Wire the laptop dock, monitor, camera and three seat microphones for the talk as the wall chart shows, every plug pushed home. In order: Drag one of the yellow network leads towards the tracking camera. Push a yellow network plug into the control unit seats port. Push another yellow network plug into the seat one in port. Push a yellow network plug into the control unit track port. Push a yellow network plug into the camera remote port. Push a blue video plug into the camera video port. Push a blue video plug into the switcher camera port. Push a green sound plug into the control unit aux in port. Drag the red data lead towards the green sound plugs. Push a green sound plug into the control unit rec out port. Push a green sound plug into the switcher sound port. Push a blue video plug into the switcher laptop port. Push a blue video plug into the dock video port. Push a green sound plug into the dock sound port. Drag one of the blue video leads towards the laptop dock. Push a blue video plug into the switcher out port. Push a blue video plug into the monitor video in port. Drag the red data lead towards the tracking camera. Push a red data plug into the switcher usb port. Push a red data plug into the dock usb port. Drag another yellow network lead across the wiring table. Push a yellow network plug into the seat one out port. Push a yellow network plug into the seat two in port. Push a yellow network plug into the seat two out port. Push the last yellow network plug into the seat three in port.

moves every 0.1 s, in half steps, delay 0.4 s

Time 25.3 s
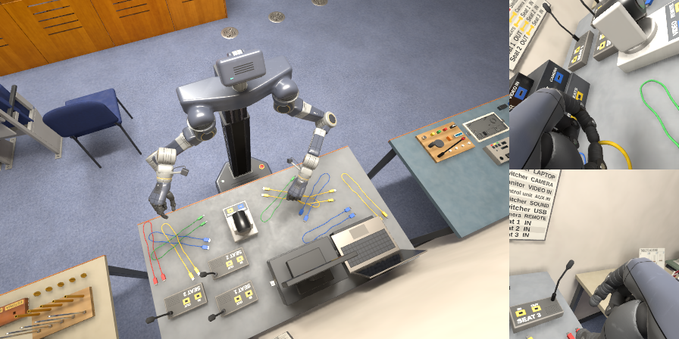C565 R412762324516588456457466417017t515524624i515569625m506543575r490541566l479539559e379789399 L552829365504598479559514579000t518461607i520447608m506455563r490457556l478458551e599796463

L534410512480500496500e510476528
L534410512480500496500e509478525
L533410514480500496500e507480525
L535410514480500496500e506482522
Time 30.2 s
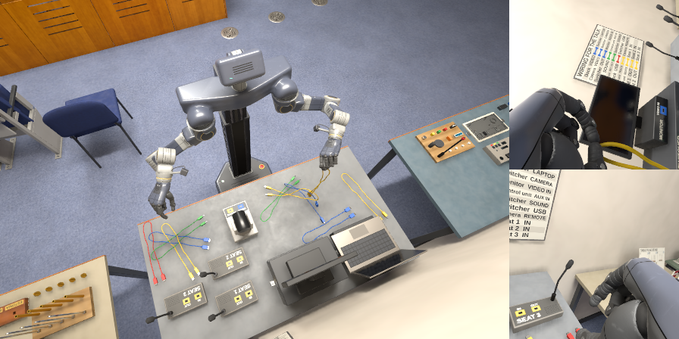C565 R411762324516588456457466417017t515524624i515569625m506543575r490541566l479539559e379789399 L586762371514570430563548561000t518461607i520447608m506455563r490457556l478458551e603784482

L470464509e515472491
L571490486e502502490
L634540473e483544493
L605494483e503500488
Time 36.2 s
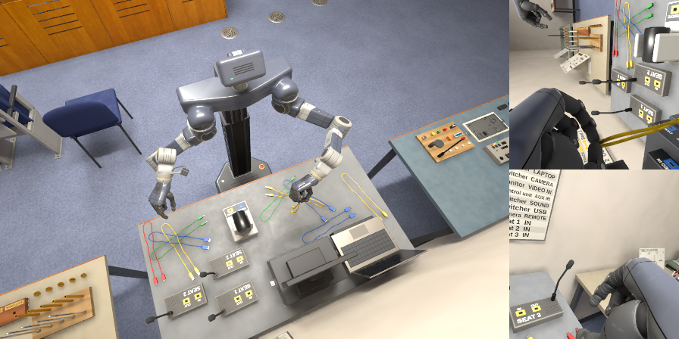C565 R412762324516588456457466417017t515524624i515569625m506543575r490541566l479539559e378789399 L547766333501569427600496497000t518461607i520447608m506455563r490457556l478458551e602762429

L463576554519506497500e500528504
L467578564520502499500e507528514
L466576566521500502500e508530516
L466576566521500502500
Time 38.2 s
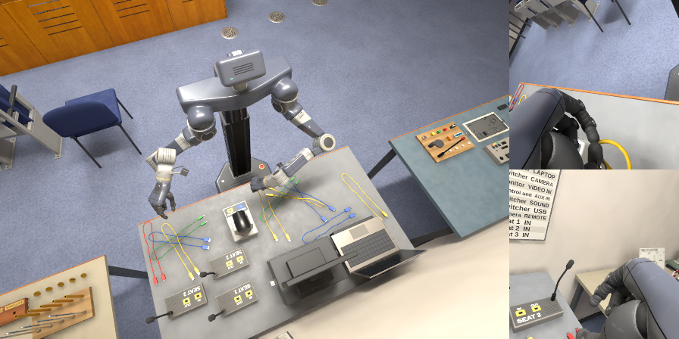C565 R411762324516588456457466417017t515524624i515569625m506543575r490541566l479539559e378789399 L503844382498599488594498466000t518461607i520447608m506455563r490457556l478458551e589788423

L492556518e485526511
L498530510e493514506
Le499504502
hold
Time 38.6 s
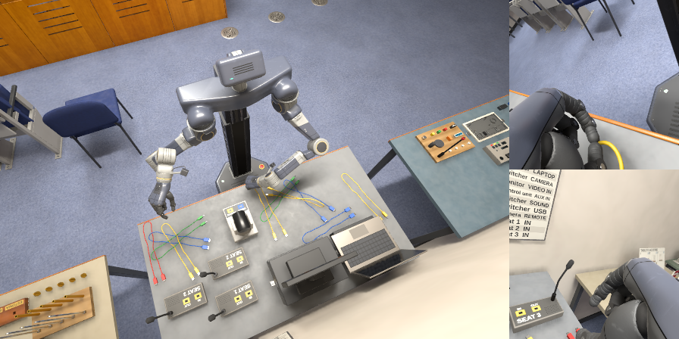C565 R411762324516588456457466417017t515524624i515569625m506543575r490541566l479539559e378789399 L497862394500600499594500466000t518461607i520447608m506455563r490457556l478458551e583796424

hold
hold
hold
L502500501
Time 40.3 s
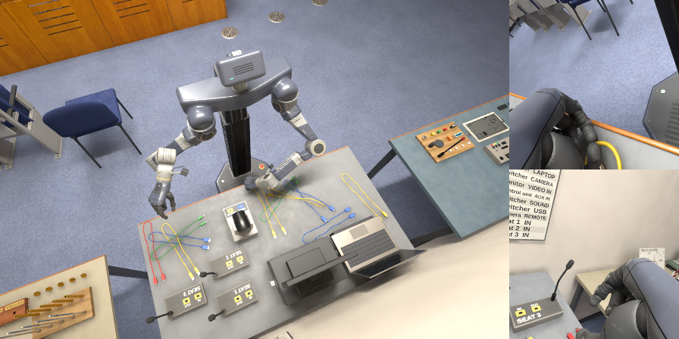C565 R411762324516588456457466417017t515524624i515569625m506543575r490541566l479539559e378789399 L496870396500600500594500466000t517463606i519444607m506456567r490459559l478459553e581800425

Lr500500502l500500502
Lm500500501r500500502l500500501
hold
Ll501501501
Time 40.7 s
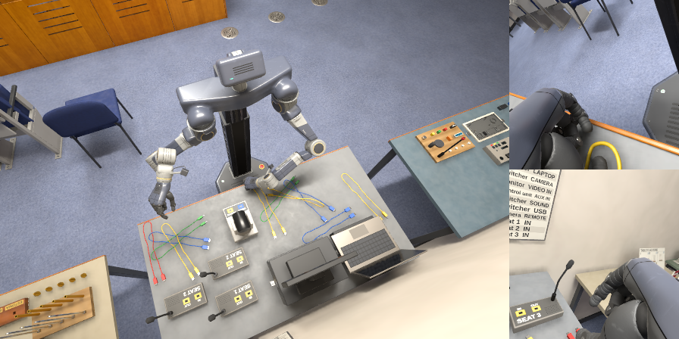C565 R411762324516588456457466417017t515524624i515569625m506543575r490541566l479539559e378789399 L496870396500600500594500466017t517476607i517431608m506456573r490459563l478460557e581800425

L501484503
L501460503
L502440501
L501432503e516470487
L501434503e514468486
L501442503e511474489
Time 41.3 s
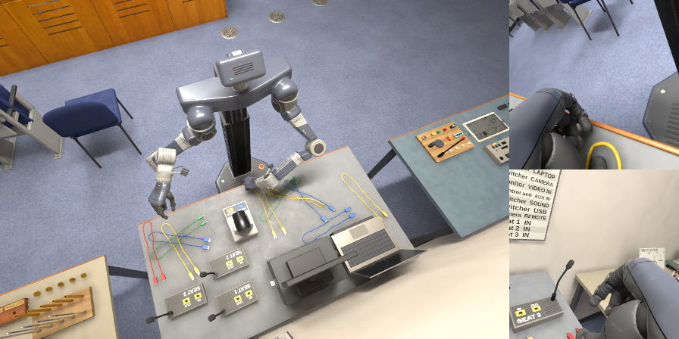C565 R411762324516588456457466417017t515524624i515569625m506543575r490541566l479539559e378789399 L496869396500600500594500466018t518476606i517431608m506456574r490459566l479461559e582799425

L499458502
hold
L501496503
hold
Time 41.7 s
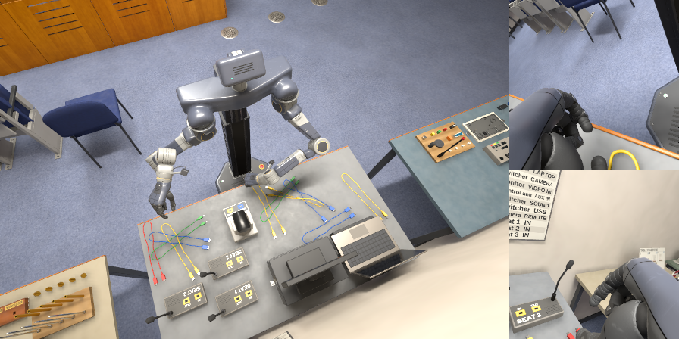C565 R411762324516588456457466417017t515524624i515569625m506543575r490541566l479539559e379789399 L496855396500600500594500466018t518476606i517431608m506456574r490459566l479461559e585794423

hold
Lt500500501i500499502
Lt500505509i498492511
Lt502518517i498478517
Lt499530515i499471513
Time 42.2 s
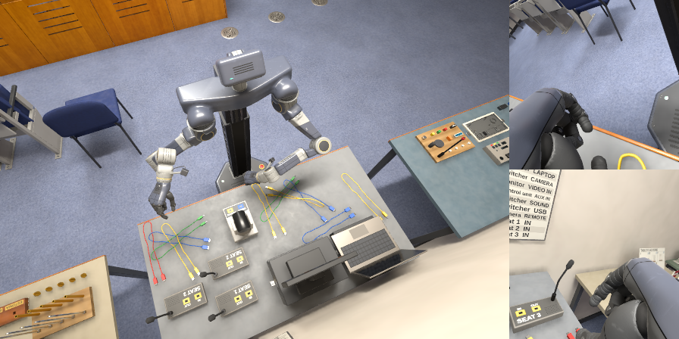C565 R411762324516588456457466417017t515524624i515569625m506543575r490541566l479539559e379789399 L496850396500600500594500466018t517476606i517431608m506456574r490459566l479461559e586791422

Lt498530507i501477505
Li501486499
Lt498509499i500494499
hold
hold
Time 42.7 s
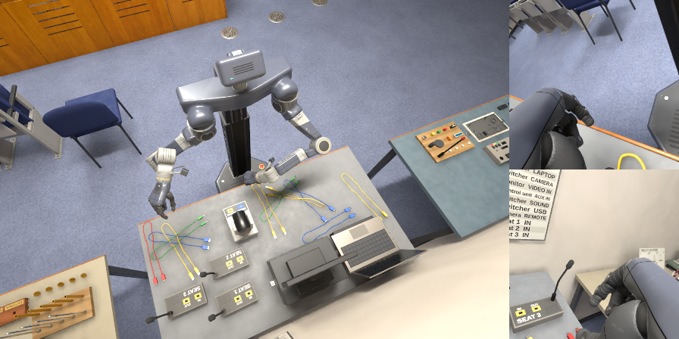C565 R411762324516588456457466417017t515524624i515569625m506543575r490541566l479539559e379789399 L496850396500600500594500466045t519493623i515409625m506456574r490459566l479461559e586791422

hold
L506474496500490500500t500493502i500507502
L515446489500476500500t500488502i500511502
L535430484498462499500t500485501i500512501
L550424484497452497500t500489500i500512500e551462538
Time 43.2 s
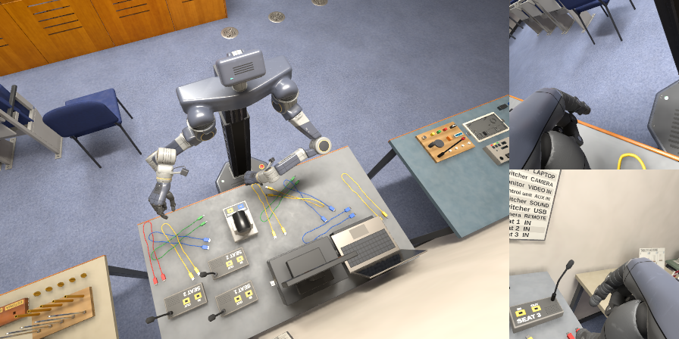C565 R411762324516588456457466417017t515524624i515569625m506543575r490541566l479539559e379789399 L496850396500600500594500466072t515513623i515394624m506456574r490459566l479461559e586791422

L561430484495444496500t500491499i500510499e557460551
L568440487495442496500t500489500i500511500e549466559
L573450491495442496500t500487500i500512500e546472571
L576456494494442498500t500488500i500512500e540476577
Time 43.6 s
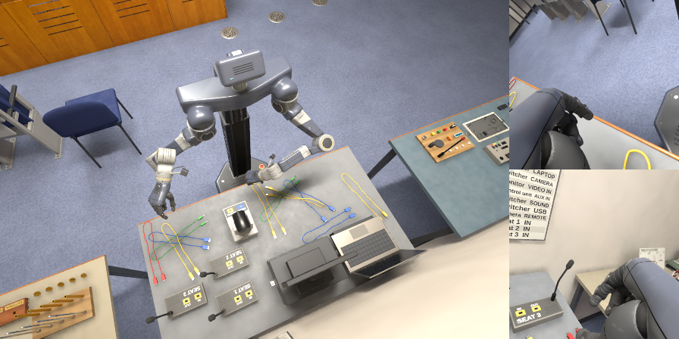C565 R411762324516588456457466417017t515524624i515569625m506543575r490541566l479539559e379789399 L500841394501600500598499482055t515501625i515405626m506456574r490459566l479461559e591788426

L577458497494442498500t500490500i500512500
L580460500494442500500t500491500i500505500
L584462502495442502500t500499500i500504500
L585462503493442506500t500497500
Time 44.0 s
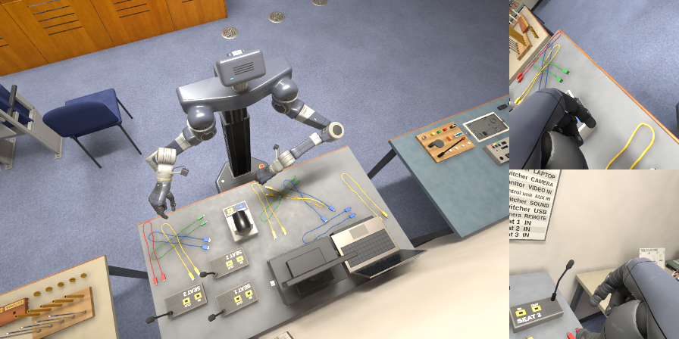C565 R411762324516588456457466417017t515524624i515569625m506543575r490541566l479539559e379789399 L514827390504600497597497525035t515488625i515419625m506456574r490459566l479461559e602781439

L584462506491444507500t500498499i500504499m500500499
L583462508490444509500t501492498i501509498m500500498r500500498l500500498
L584460511491444511500t500498500i500502500m500501500r500501500l501500500e484502597
L586458512491444511500t500494499i500505499m500500499r500500499l500500499e479502589
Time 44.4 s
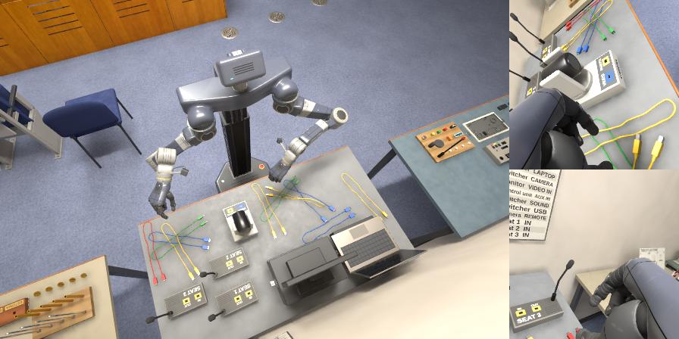C565 R411762324516588456457466417017t515524624i515569625m506543575r490541566l479539559e378789399 L532818389505600495577499564020t515478625i515429625m506456574r490459566l479461559e608778458

L587458514489444511500t499503501i499495501m500500501r500500501l500500501e471510585
L586458516487446512500r500500501e465514581
L587456521486446514500e461512573
L586454522486446514500e462512560
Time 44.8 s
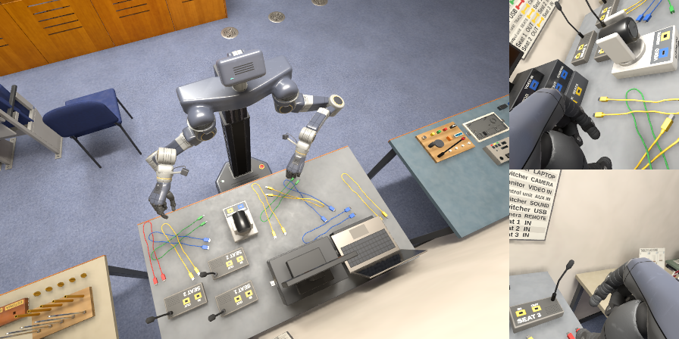C565 R412762324516588456457466417017t515524624i515569625m506543575r490541566l479539559e379789399 L550810391501599489543509590012t516473623i516436624m506456573r490460565l479461558e606779481

L585450524484446513500e463512548
L584448526484446513500e469506539
L585446529484444513500e477506525
L585444531485444511500e484528502
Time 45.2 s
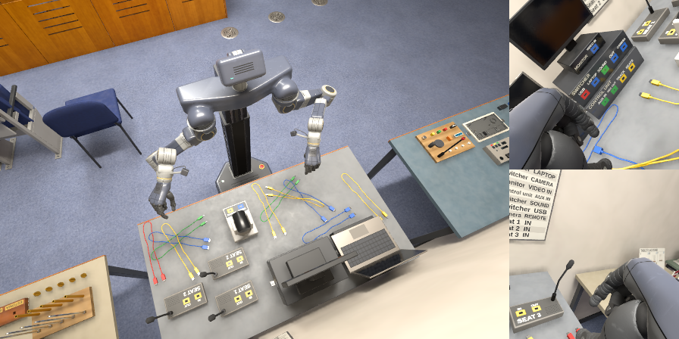C565 R412762324516588456457466417017t515524624i515569625m506543575r490541566l479539559e379789399 L569801393498598480501520598016t515475624i515431625m506456574r490460566l479461559e598781498

L586440533485446509500e491546475
L585436535485446509500e503544456
L586434538486444507500e518534440
L585434540487444505500e531510441
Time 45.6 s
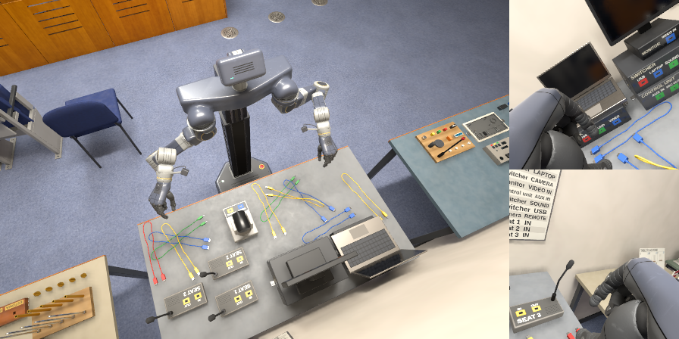C565 R412762324516588456457466417017t515524624i515569625m506543575r490541566l479539559e379789399 L588789398499595467459529587017t515476624i515431625m506456574r490460566l479461559e591784507

L585436540490446504500
L582440536493452501500
L567456527497470501500
L549474518
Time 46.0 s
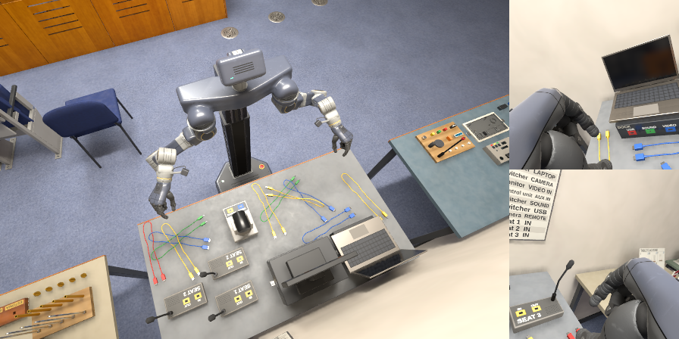C565 R412762324516588456457466417017t515524624i515569625m506543575r490541566l479539559e379789399 L607775405508590458426534559017t515476624i515431625m506456574r490460566l479461559e591792499

L527488509
hold
hold
L497500501
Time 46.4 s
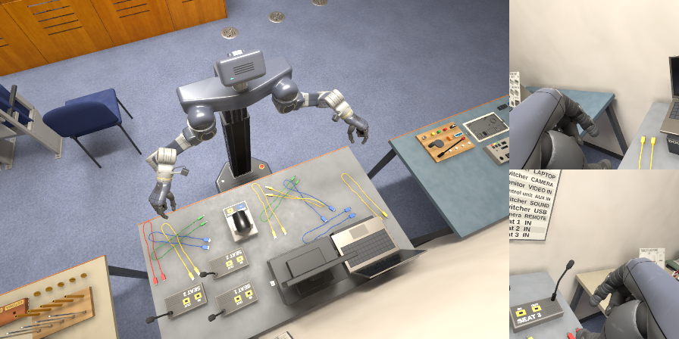C565 R412762324516588456457466417017t515524624i515569625m506543575r490541566l479539559e378789399 L625763412520588457411534529017t515476624i515431625m506456574r490460566l479461559e598786495

L499500502
hold
hold
hold
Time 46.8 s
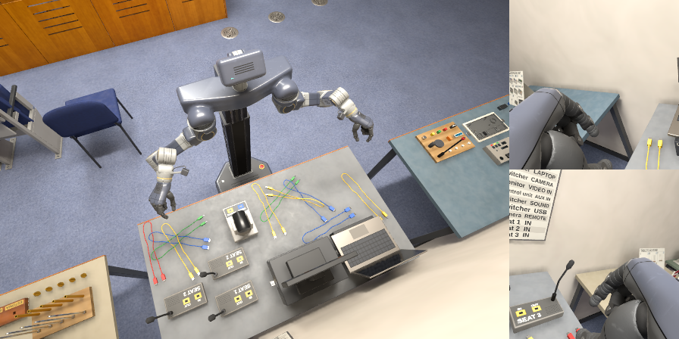C565 R412762324516588456457466417017t515524624i515569625m506543575r490541566l479539559e378789399 L628762413520588458411534529017t515476624i515431625m506456574r490460566l479461559e598785495

hold
L497500503 B500504504
B499514516
B497528532
B495541547
B493550558
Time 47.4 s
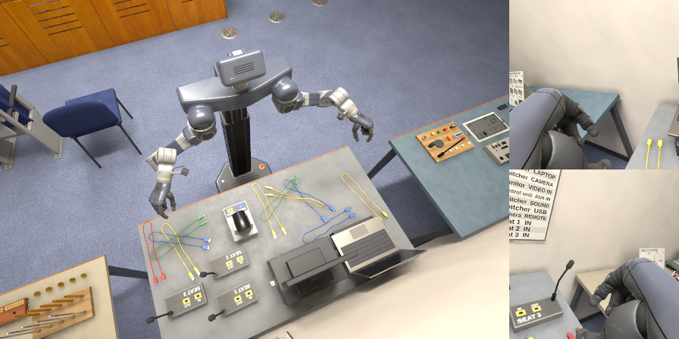C565 R412762324516588456457466417017t515524624i515569625m506543575r490541566l479539559e378789399 L628762413520588458411534529017t515476624i515431625m506456574r490460566l479461559e598785495

L512504511 B492555563
B492555563
B493550558
B495541549
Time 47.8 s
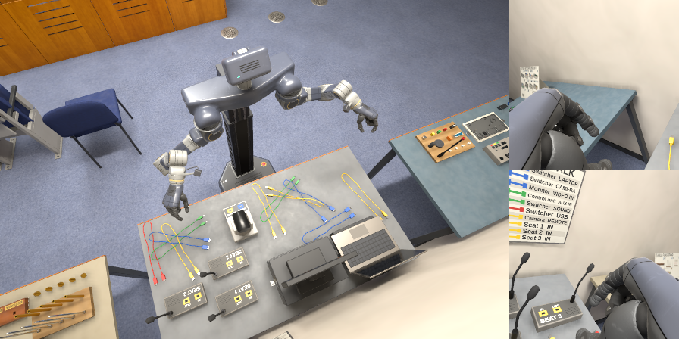C565 R438762323521588458466466412017t515524624i515569625m506543575r490541566l479539559e402788394 L644762436525588461408535519017t515476624i515431625m506456574r490460566l479461559e607786519

B497529535
B498515518
hold
hold
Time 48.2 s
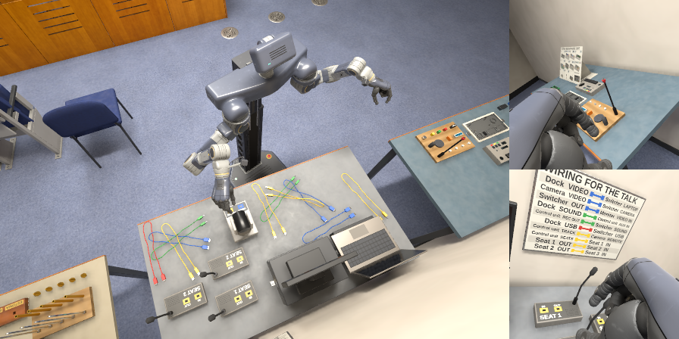C565 R481761331527588461481465408017t515524624i515569625m506543575r490541566l479539559e428789393 L666763476530588464406534504017t515476624i515431625m506456574r490460566l479461559e613785545

hold
L502500504500498500500
hold
hold
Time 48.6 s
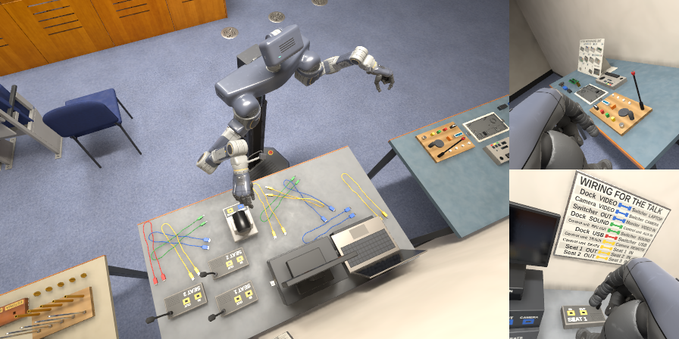C565 R497761335529588463487465407017t515524624i515569625m506543575r490541566l479539559e440789394 L671762492533588466406534497017t515476624i515431625m506456574r490460566l479461559e615785558

L499500504
hold
hold
R497502500t500501500
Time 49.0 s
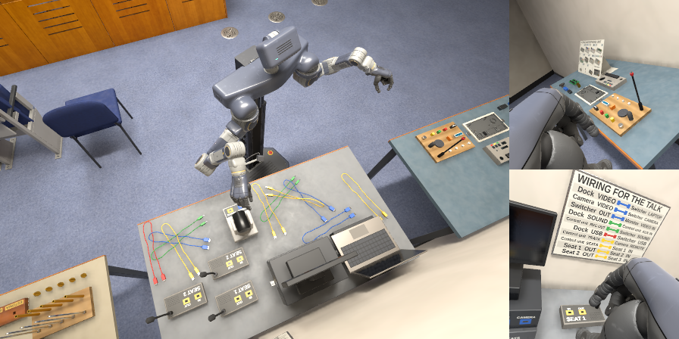C565 R496762334530588463487466407017t515524624i515569625m506543575r490541566l479539559e440789394 L670762491533588467406534497017t515476624i515431625m506456574r490460566l479461559e615785557

R506506505503508497500i500499500
R513516512504518493500
R522544514507526490500
R528574514508534485500
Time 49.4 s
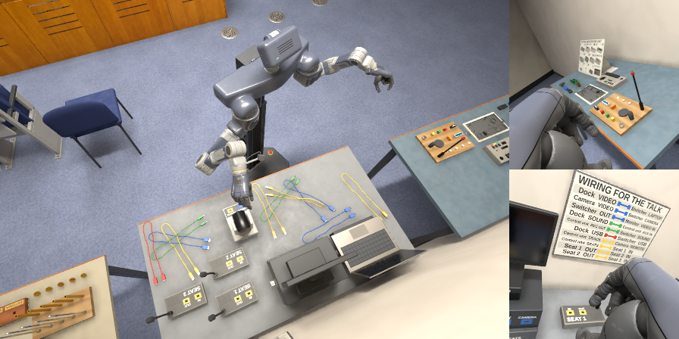C565 R496762334530588463487466407017t515524624i515569625m506543575r490541566l479539559e440789394 L670762491533588467406534497017t515476624i515431625m506456574r490460566l479461559e615785558

R533596514509540484500e540556512
R538610515508544483500e545562522
R538618515505544483500e549570533
R536618514505542483500e550570543
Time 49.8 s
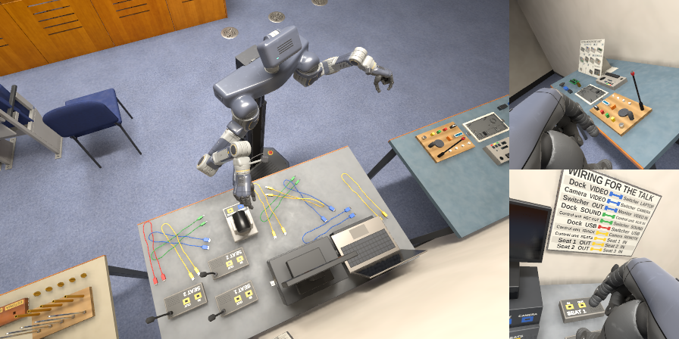C565 R499767336529588463475469408015t515525624i515568625m506543575r490541566l479539559e443791393 L670762491533588467406534497017t515476624i515431625m506456574r490460566l479461559e615785558

R533618508503540484500e549564550
R534620504501540484500e548558554
R533620500499538483500e547550553
R531620498499538483500e545540546
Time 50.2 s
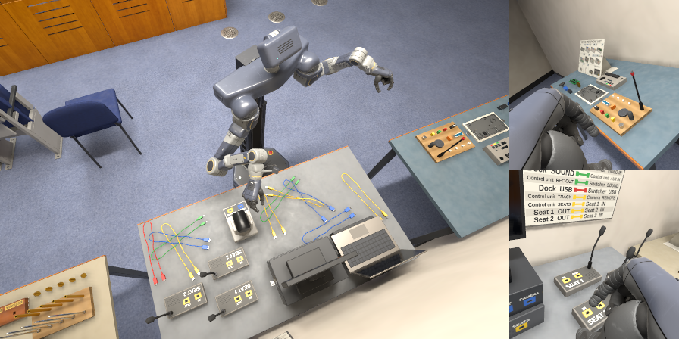C565 R507790338528586458444479420015t515525624i515568625m506543574r490541566l479539559e452805398 L670762491533588467406534497017t515476624i515431625m506456574r490460566l479461559e615785558

R531620493498536485500e544530537
R529618489496534486500e542522525
R525616482496530486500e536514511
R519608479497524489500e530506497
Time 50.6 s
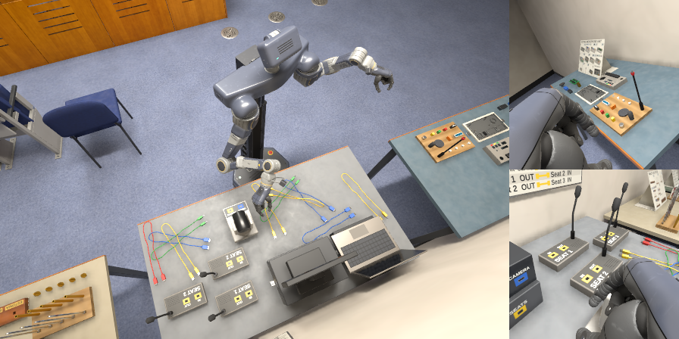C565 R515816339526583451421489440015t515525624i515568625m506543574r490541566l479539559e463818409 L670762491533588467406534497017t515476624i515431625m506456574r490460566l479461559e615785558

R512584481498514493500e519502493
R505556486e511500494
R501528493
hold
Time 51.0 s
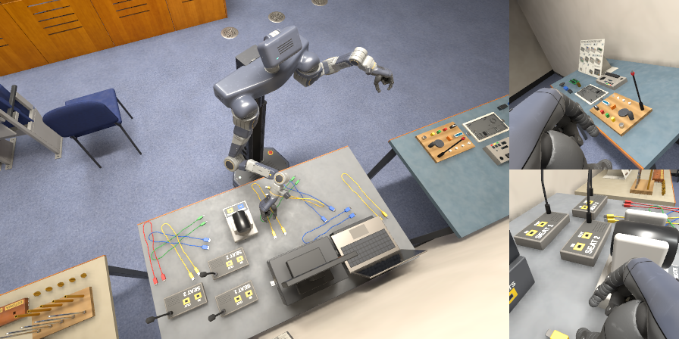C565 R522842336521580443408497462015t515525624i515568625m506543574r490541566l479539559e472823415 L671762491533588467406534497017t515476624i515431625m506456574r490460566l479461559e615785558

hold
hold
hold
hold
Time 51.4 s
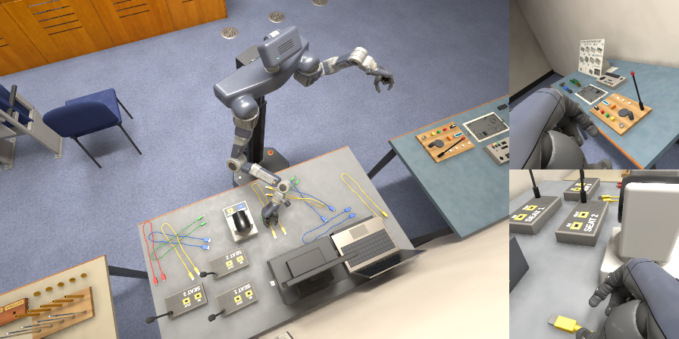C565 R524856333520579441405499468015t515525624i515568625m506543574r490541566l479539559e475823414 L670762491533588467406534497017t515476624i515431625m506456574r490460566l479461559e615785558

R499498499
hold
hold
R497500500
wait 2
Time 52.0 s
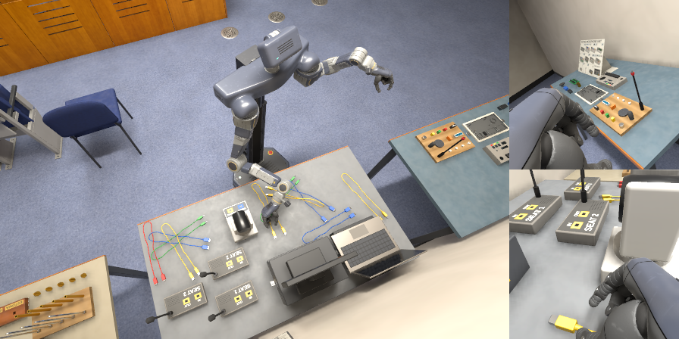C565 R524856333520579442405500467015t515525624i515568625m506543574r490541566l479539559e475823414 L670762491533588467406534497017t515476624i515431625m506456574r490460566l479461559e615785558

R504518487
R509536475501500499500
R508538473
R507532477
R505526483
R501518487
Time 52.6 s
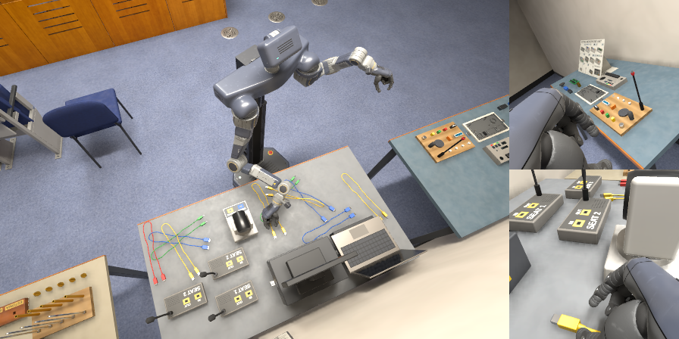C565 R524859331520579442405500467015t515525624i515568625m506543574r490541566l479539559e475823413 L670762491533588467406534497017t515476624i515431625m506456574r490460566l479461559e615785558

R500508494
R499502499
hold
hold
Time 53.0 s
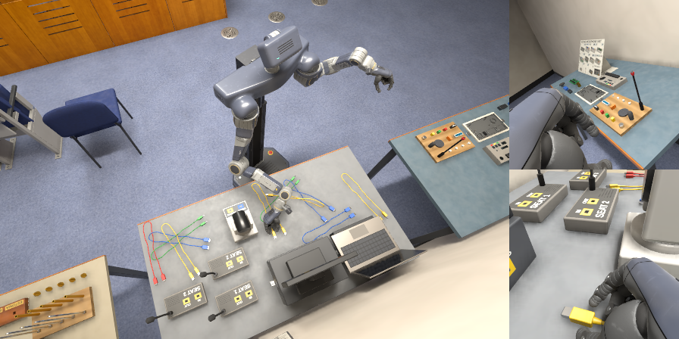C565 R526865326520579442405500467015t515525624i515568625m506543574r490541566l479539559e478822408 L671762491533588467406534497017t515476624i515431625m506456574r490460566l479461559e615785558

Rt500504500i500496500
Rt500505500
Rt500505500i500495500
Rt500505500i500495500
Rt500504500i500495500
Rt500504500i500495500
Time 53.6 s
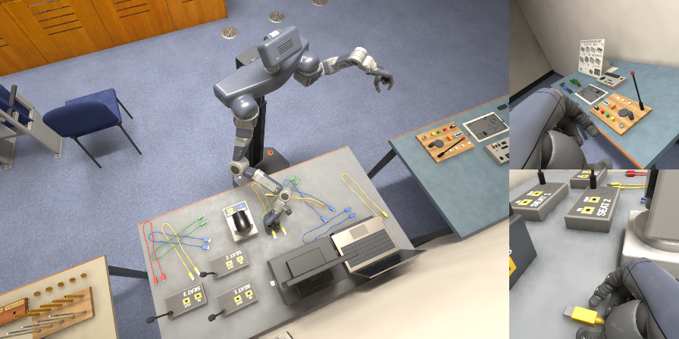C565 R526866325520579442405500467014t515526624i515568625m506543574r490541566l479539559e478821407 L670762491533588467406534497017t515476624i515431625m506456574r490460566l479461559e615785558

Rt500502500i500499500
Rt500509497i501491497m500500499r500500499l500500499
Rt501518494i503482493m500500497r500500497l500500498
Rt502524490i504476489l501500497
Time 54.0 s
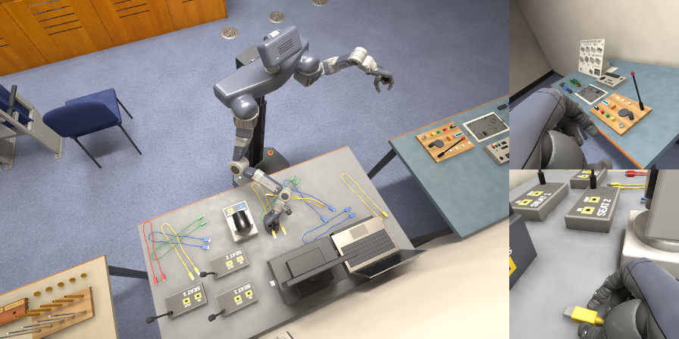C565 R526866325520579442405500467005t515532625i516562626m506543574r490541566l479539559e478821407 L670762491533588467406534497017t515476624i515431625m506456574r490460566l479461559e615785558

Rm500500497r500500497
Rt503524491m500500497r500500497l501501497
Rt505522491i497477489m500500497
Rt508521491i496477489m500500497r500500497l500500498
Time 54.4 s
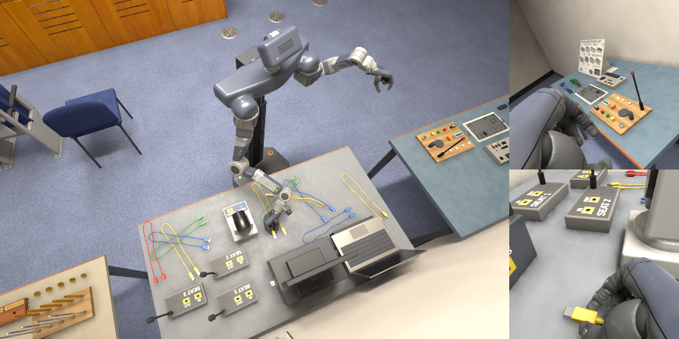C565 R526866325520579442405500467002t515534624i516560625m506543573r490540564l479539558e478821407 L670762491533588467406534497017t515476624i515431625m506456574r490460566l479461559e615785558

Rm500500497r500500497l500500498
Rt510522491m500500497l500500498
Ri503478491m500500497r500501497l500501498
Rt502514496i502487496m500500499r500500499l500500499
